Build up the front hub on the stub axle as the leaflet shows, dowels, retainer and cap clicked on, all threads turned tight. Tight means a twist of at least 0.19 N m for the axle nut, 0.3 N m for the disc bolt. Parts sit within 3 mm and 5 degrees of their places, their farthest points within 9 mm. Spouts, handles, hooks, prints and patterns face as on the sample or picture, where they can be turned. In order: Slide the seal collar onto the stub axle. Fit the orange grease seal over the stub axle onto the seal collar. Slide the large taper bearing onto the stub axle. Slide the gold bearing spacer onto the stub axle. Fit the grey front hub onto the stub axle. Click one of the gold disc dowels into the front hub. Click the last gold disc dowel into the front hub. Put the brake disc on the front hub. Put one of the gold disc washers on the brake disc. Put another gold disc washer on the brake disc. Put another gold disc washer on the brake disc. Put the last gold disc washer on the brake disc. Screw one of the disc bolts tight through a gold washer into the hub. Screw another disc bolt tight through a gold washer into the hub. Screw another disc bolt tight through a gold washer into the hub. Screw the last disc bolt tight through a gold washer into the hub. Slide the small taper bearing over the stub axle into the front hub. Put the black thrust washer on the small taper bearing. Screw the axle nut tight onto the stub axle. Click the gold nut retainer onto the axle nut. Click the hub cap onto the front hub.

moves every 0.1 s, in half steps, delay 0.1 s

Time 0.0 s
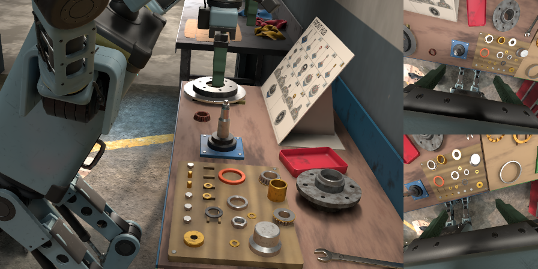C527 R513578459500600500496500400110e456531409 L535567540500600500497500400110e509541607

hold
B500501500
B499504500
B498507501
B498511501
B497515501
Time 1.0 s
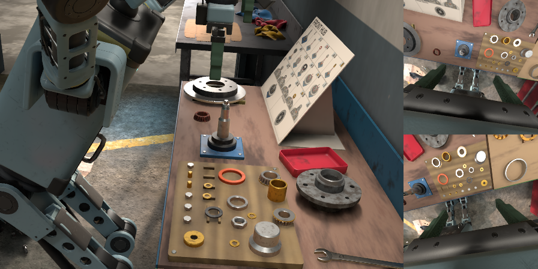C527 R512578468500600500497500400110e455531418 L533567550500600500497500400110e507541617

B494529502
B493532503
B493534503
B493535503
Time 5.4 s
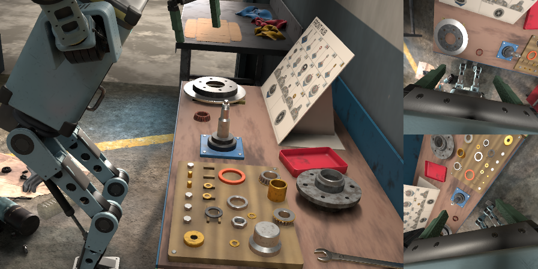C527 R504576518521598503426518435110e424541486 L517567633500600500501500400110e489541699

R499518416518562490500
R498526418520564491500
R499534422521564493500e472552473
R501538428523562494500e479554475
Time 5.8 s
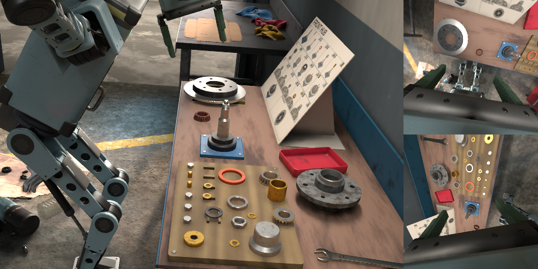C527 R504580500529595505407530479110e417552480 L517567633500600500501500400110e489541699

R505544433524560496500e485558475
R507550439525560498500e492558477
R510554448523558501500e497560478
R513558458523554501500e504560480
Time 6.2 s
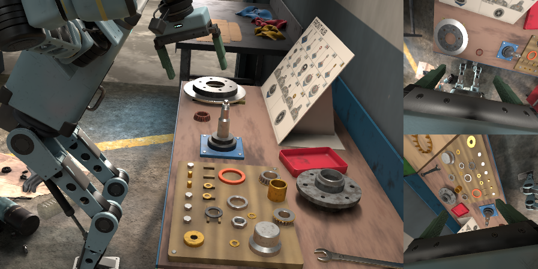C527 R505590486535593508410532529110e413565474 L517567633500600500501500400110e489541699

R518558465523552501500e507556483
R522558472522550503500e512550485
R527558479520548504500e521548487
R530554488518544504500e528544489
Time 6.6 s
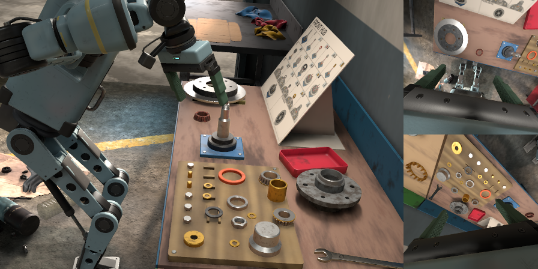C527 R509602478537592509429522566110e415577470 L517567633500600500501500400110e488541699

R532550494516540505500e528540491
R533546497516538503500e527534493
R534540501514536504500e530530494
R535536503510534505500e534526495
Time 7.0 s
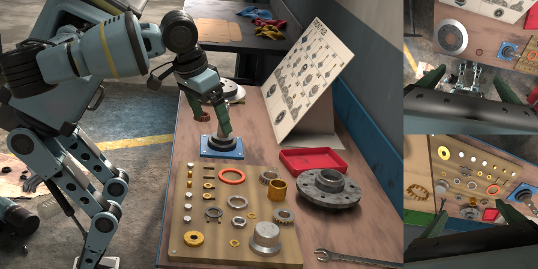C527 R516613477538592510453510587110e421586468 L517567633500600500501500400110e489541699

R534532506508532504500e535518497
R532528508507528502500e528514497
R530522509507526502500e527512497
R528518508504524501500e527508497
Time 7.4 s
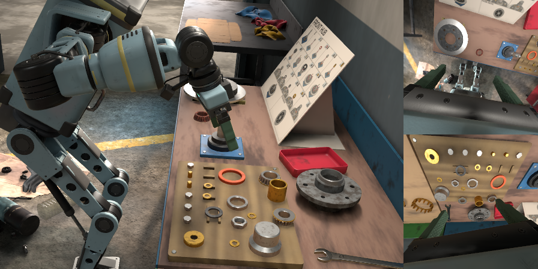C527 R523620478537593507475503597110e428590468 L517567633500600500501500400110e489541699

R525516506503520501500e525506498
R523512507503518501500
R519510506502516499500
R516506505500514500500
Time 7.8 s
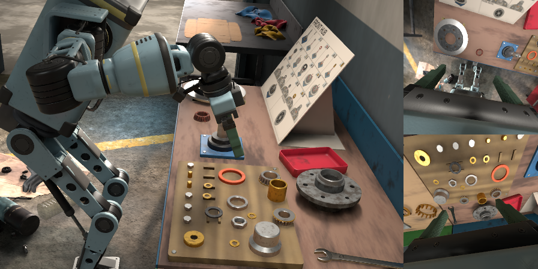C527 R529624480537593503491500600110e434592468 L517567633500600500501500400110e489541699

R512504504500510500500
R509502501500508500500
R506502500
R504502501500502500500
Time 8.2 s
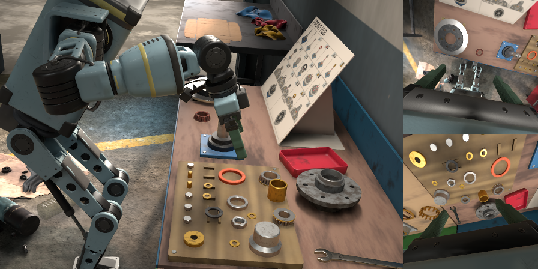C527 R532625480537593500500500600110e436592468 L517567633500600500501500400110e489541699

hold
hold
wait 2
R500498500
R499498498
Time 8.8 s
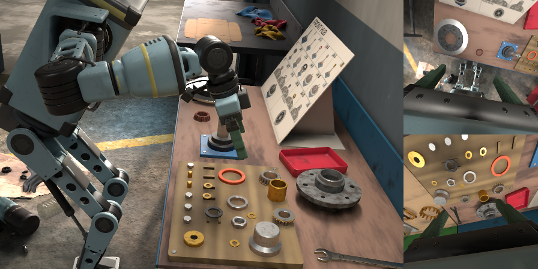C527 R533625480537593500501500600110e437592468 L517567633500600500501500400110e489541699

hold
hold
hold
L498516513497500503500
L499536528493500504500
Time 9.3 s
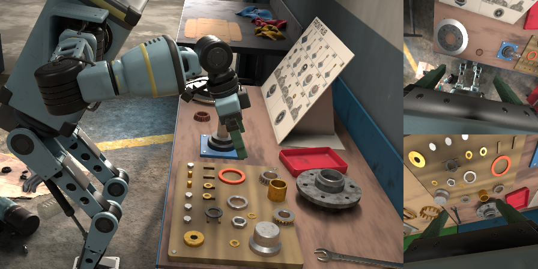C527 R533625480537593500501500600110e437592468 L517567633500600500501500400110e489541699

L499556542492500507500
R501498502 L496568552491500509500
L496574556489498510500e492552578
L496576558487498511500e486554578
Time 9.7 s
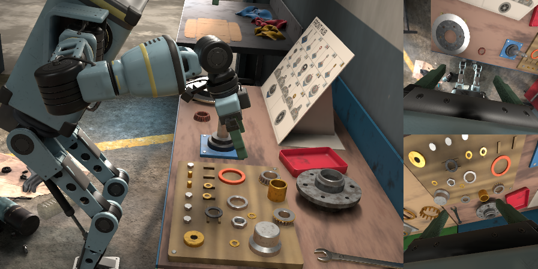C527 R533625480537593500501500600110e437592468 L517578642495600494501494400110e490549711

L495576561487500511500e485560575
L495578561487500511500e481562570
L496578558487500511500e475560565
L496576558489500512500
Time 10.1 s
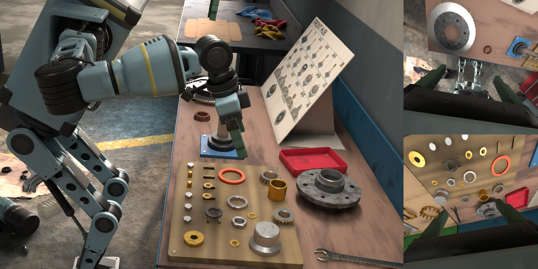C527 R533624480538593500501500600110e437592468 L516596655487598484503484401110e486562728

L496572556489498512500
L496568552489498510500
L497554543492500507500
L499536530495500504500
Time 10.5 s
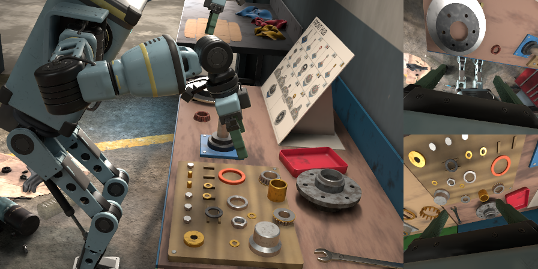C527 R533625480537593500501500600110e437592468 L515612667479594475506475403110e480575740

L500518513
hold
L500500500
hold
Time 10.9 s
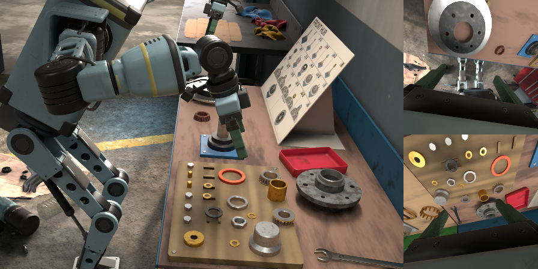C527 R533625480537593500501500600110e437592468 L515617671477593472506473404110e477578743

hold
hold
R500502500
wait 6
R501524504499506498460
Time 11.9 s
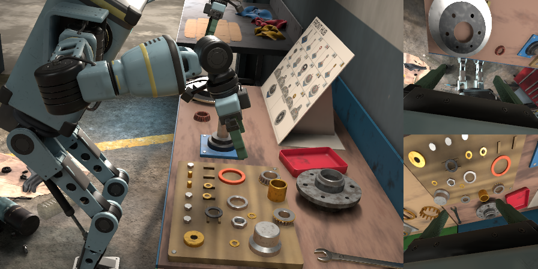C527 R533625480537593500501500600110e437592468 L515617671477594473506473404110e477578743

R504550505499512496500
R508578504498520494500
R510594505497524492500
R508600506497526492500
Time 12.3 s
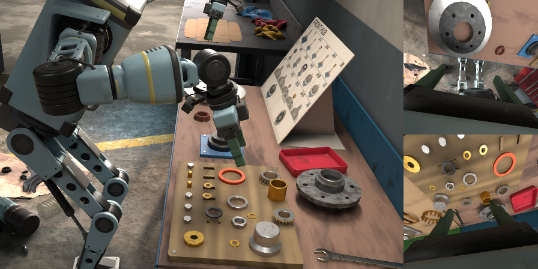C527 R533635481540592496510500600074e435593468 L515617671477594473506473404110e477578743

R506596506497524492500
R506576506499520492500
R504552505500514494500
R501526504
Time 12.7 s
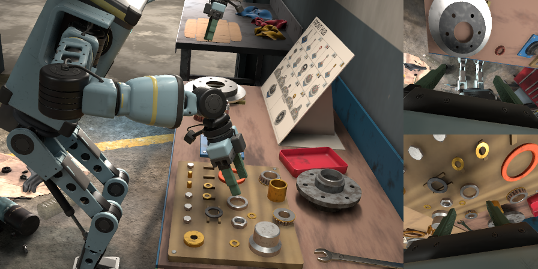C527 R535655483544589488527500596070e437595468 L515617671477594473506473404110e477578743

R500508500500502500500
hold
R500500500
hold
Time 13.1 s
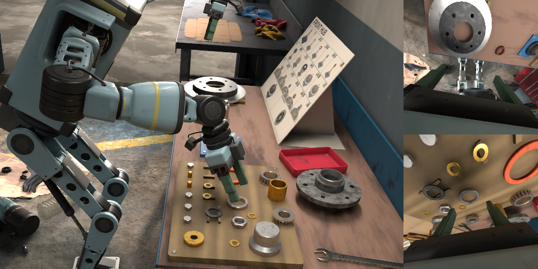C527 R535659483544589486530500595070e437596468 L515617671477594473506473404110e477578743

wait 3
R502514499498500501495
R504528501498498501500
R503532501
R500526500
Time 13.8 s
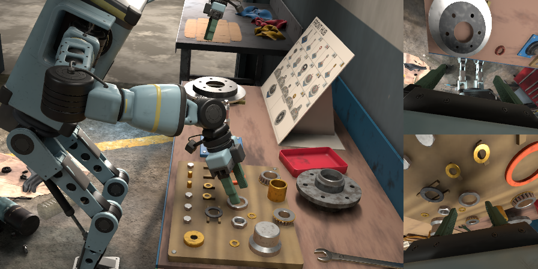C527 R536661483544589486529501596065e438596468 L515617671477594473506473404110e477578743

R500518500
R500510500
R500504500
hold
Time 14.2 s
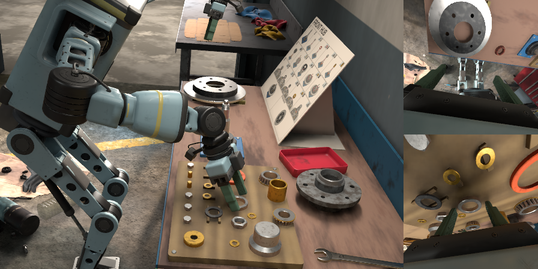C527 R536666483544589486529501596065e439597468 L515617671477594473506473404110e477578743

R500500500500500500460
R500500500500500500460
R500500500500500500460
R500500500500500500490
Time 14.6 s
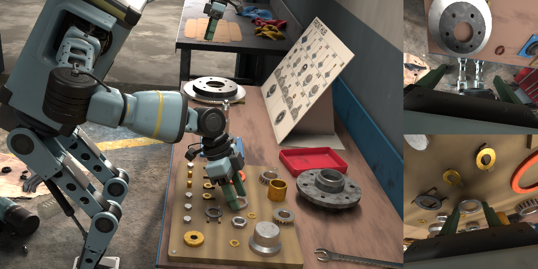C527 R536666483544589486529501596052e439597468 L515617671477594473506473404110e477578743

R500500500500500500490
R500500500500500500490
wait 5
R500476506
R499452515499498498500
R497438541
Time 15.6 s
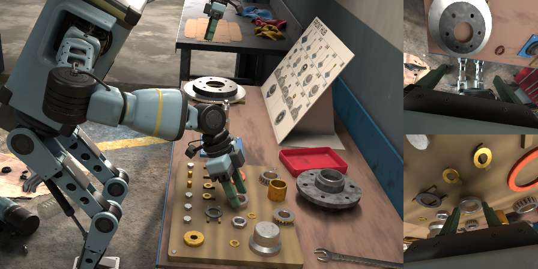C527 R536662484544589486529500596051e439597468 L515617671477594473506473404110e477578743

R494438571500498500500
R494444590
R492450597
R491452600
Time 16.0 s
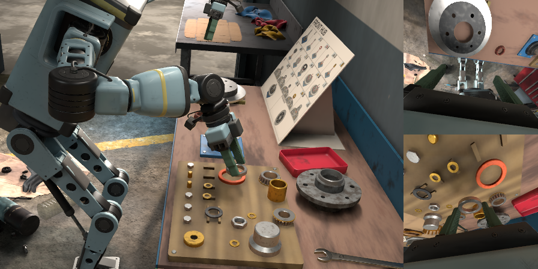C527 R534650500545588486528501596051e441596469 L515617671477594473506473404110e477578743

R491454600e557500513
R493454599
R493452599
R491454600
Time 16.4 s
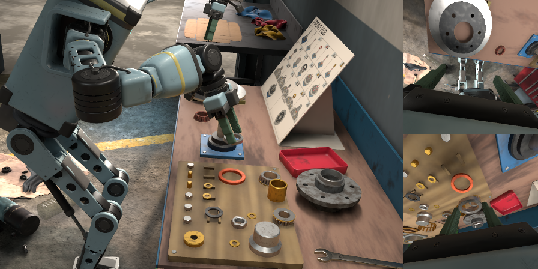C527 R532639522545588486528501596051e453597471 L515617671477594473506473404110e477578743

R491454600
R493454599e590486548
R491456600
R492468602
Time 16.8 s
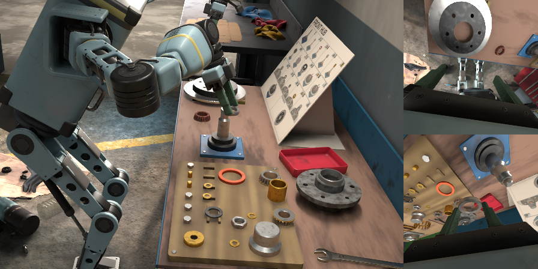C527 R530629543545588486528501596051e472596480 L515617671477594473506473404110e477578743

R492484597e579480566
R494504571e552476550
R495518542e528492528
R497516518e513504513 Le498494501
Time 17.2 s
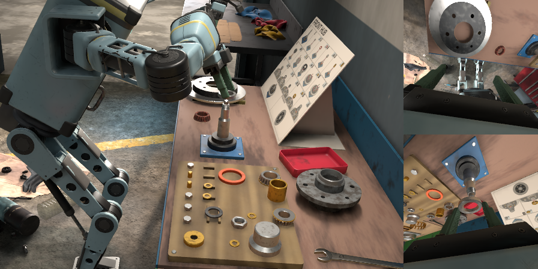C527 R529627561545588485528501596051e488591493 L515617671477594473506473404110e477578743

hold
hold
hold
hold
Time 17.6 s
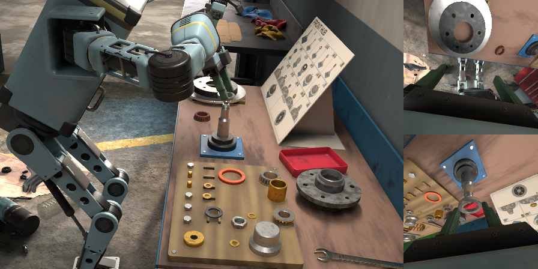C527 R528628562545588486528501596051e490592494 L515617671477594473506473404110e477577743

R500500500
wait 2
R502514499
R503528497
R503544497
R502554499
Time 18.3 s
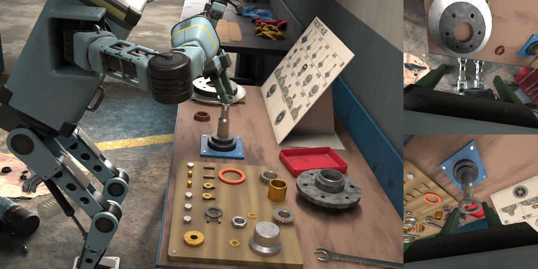C527 R529631562545588486528501596051e489594494 L515617671477594473506473404110e477577743

R500562500
R498562501
R498560501e496526499
R500558500e496522499
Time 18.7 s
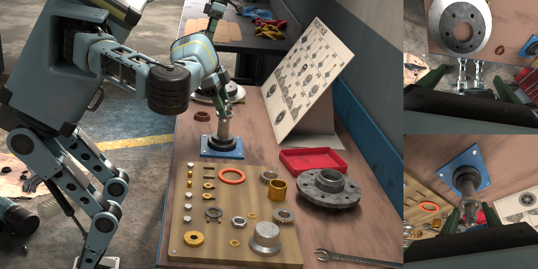C527 R529644562545588486528501596051e489601493 L515617671477594473506473404110e477577743

R500552500e496524499
R500542500e498518501
R500532500
R500524500
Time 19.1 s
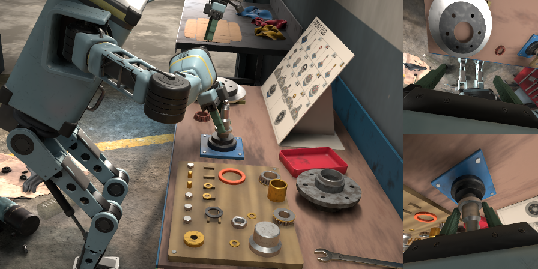C527 R529655562545588486528500596051e488605493 L515617671477594473506473404110e477577743

hold
R500502500
hold
hold
R500500500498500501514
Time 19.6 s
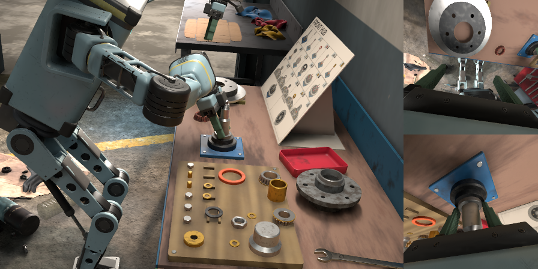C527 R529659562545588487528500596051e488607493 L515617671477594473506473404110e477577743

hold
hold
hold
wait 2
R500476500500498500500
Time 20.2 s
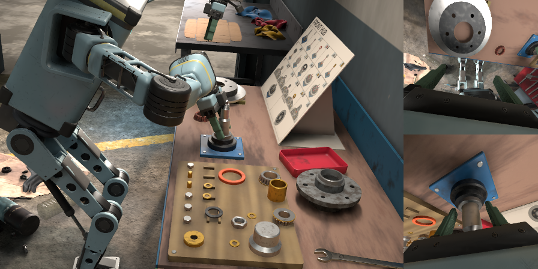C527 R529659562545588486528501596065e488607494 L515617671477594473506473404110e477577743

R500450500
R500424500500498500500
R500408500500496500500
R501398496500496500500e501448496
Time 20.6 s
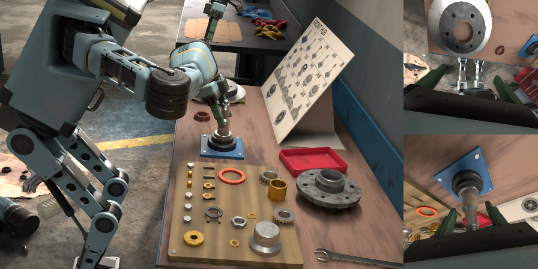C527 R529646562545588487526501596065e488603493 L515617671477594473506473404110e477577743

R502400487500496500524e492444488
R506422456500494500500
R509454425499492498500
R511492406499492498500
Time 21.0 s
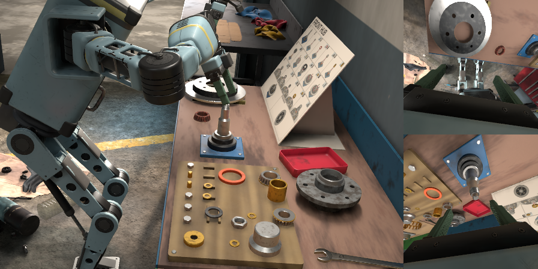C527 R530627556546588488522502598089e485592490 L515617671477593473506473404110e477577743

R510520404499492498500
R510548410499492498500
R509564419499490498500
R507574426499492498500
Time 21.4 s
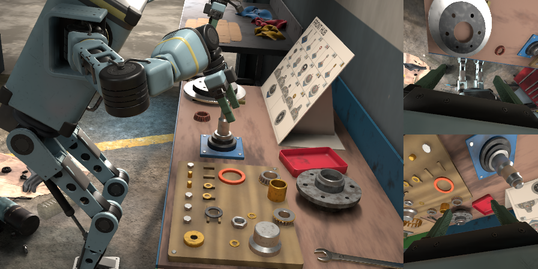C527 R532634536548587491516502599089e466595477 L515617671477594473506473404110e477577743

R508576428499492498500
R506574430499492498500
R506568435499494498500
R504554448500494500500
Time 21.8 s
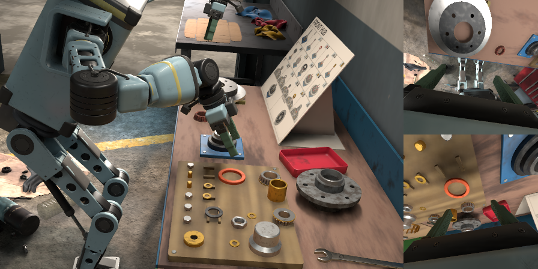C527 R534650520549587494509502600089e451598471 L515617671477594473506473404110e477577743

R503538465502496499500
R503520482
hold
hold
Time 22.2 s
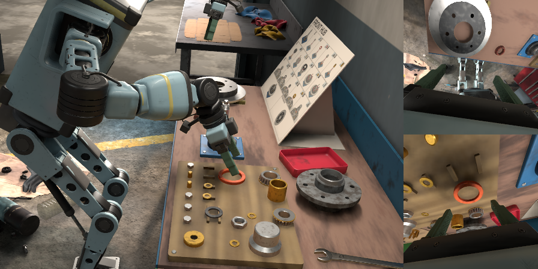C527 R535657514549587496507501600089e445598469 L515617671477594473506473404110e477577743

hold
hold
R500500500
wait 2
R500516500500500500496
R500532500
R500538500
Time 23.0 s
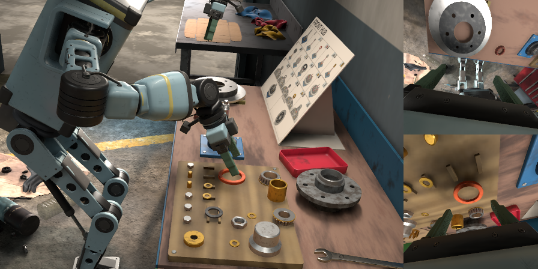C527 R534658514549587496507501600085e446599469 L515617671477594473506473404110e477577743

R500534500
R500524500
R500512500
hold
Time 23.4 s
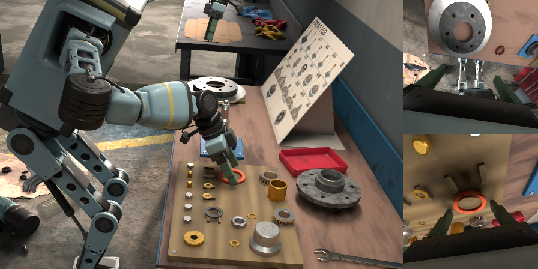C527 R535665514549587496507500600085e447600470 L515617671477594473506473404110e477577743

R500502500
R500500500500500500474
hold
hold
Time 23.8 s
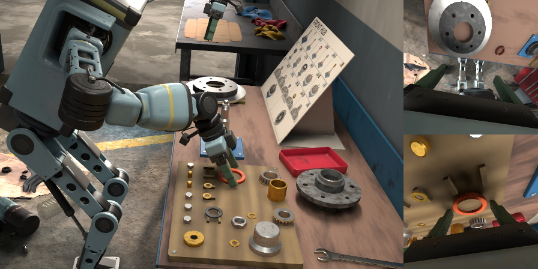C527 R534666514549587496507500600078e447601470 L515617671477594473506473404110e477577743

hold
R500500500
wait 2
R499476504500498500500
R499450511500496500500
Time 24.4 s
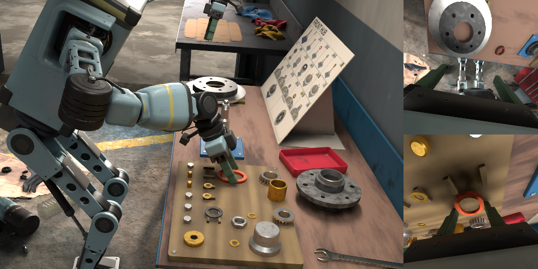C527 R535666514549587496507500600059e447601470 L515617671477594473506473404110e477577743

R497430530500496500500e506484500
R495420554e522484503
R494418570500498500500
R494424576
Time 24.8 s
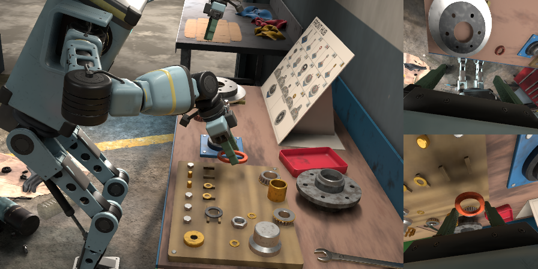C527 R534652521550587497505501600059e448598470 L515617671477594473506473404110e477577743

R494424578
R492424578
R492430583e574478532
R494440589
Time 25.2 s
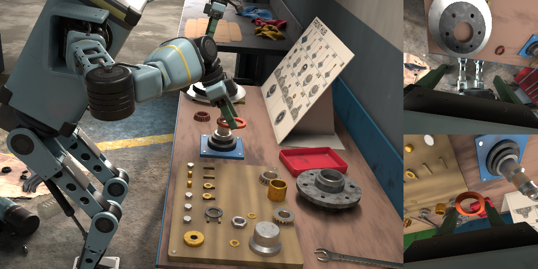C527 R532635537550587497504501600059e461596474 L515617671477594473506473404110e477577743

R494460595
R491484594
R492506570
R495520542
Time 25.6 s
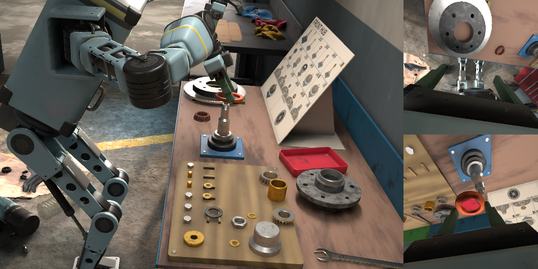C527 R530626557550587497504501600059e480592485 L515617671477594473506473404110e477577743

R499518517
hold
hold
hold
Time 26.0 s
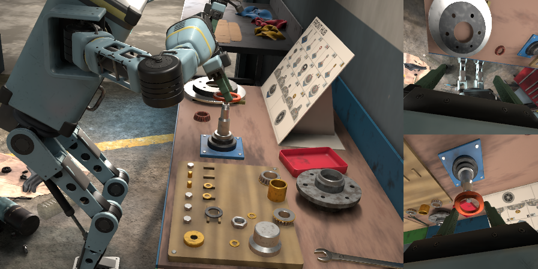C527 R530629563550586497504501600059e485594489 L515617671477594473506473404110e477577743

hold
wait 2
R500512500
R500526500
R498542501e497512497
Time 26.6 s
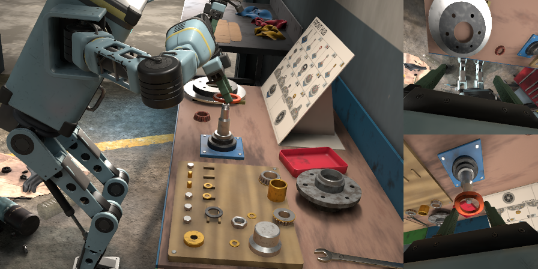C527 R530630563550586497504501600059e484594489 L515617671477594473506473404110e477577743

R498552501
R500556500
R500556500
R499556498
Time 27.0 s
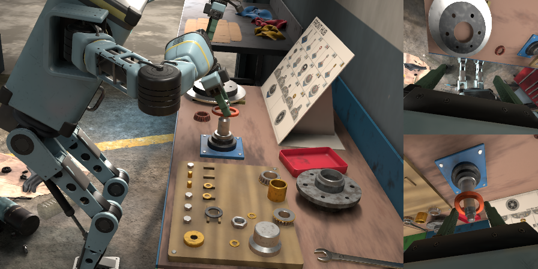C527 R530642563550587497504501600059e484598488 L515617671477594473506473404110e477577743

R500556500
R500546500
R498536501
R500528500
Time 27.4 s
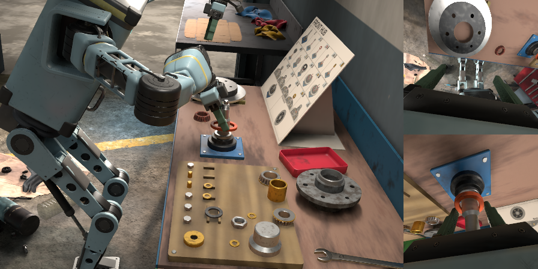C527 R529653563550587498504501600059e483605488 L515617671477594473506473404110e477577743

R500522500
R500514500e501500502
R500504500
hold
